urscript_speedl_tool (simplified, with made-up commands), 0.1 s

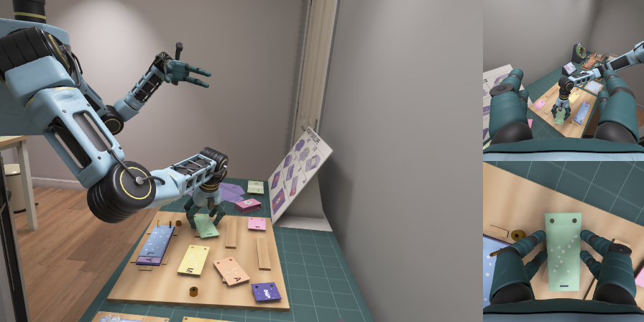R -88 448 838, -12 95 30, 93 0 36, 49, tips 19 -33 131, 19 32 131, -19 35 131, -19 -34 131. L -171 28 994, 53 16 -83, -83 -8 -55, 112, tips 19 66 131, 19 -66 131, -19 -66 131, -19 66 131. Base. Camera 481, 2 29 96, 100 -7 0

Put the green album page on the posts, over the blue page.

right: speedl(in_tool([0.015, 0.000, -0.050, 0.00, 0.00, 0.00]), a=5)
right: rq_move(139)
right: set_thumb([0.000, 0.000, 0.000])
right: set_index([0.000, 0.000, 0.000])
right: set_middle([0.000, 0.000, 0.000])
right: set_ring([0.000, 0.000, 0.000])
left: speedl(in_tool([0.000, 0.000, 0.000, 0.00, 0.00, 0.00]), a=5)
left: rq_move(0)
left: set_thumb([0.000, 0.000, 0.000])
left: set_index([0.000, 0.000, 0.000])
left: set_middle([0.000, 0.000, 0.000])
left: set_ring([0.000, 0.000, 0.000])
set_base([0.000, 0.000, 0.00])
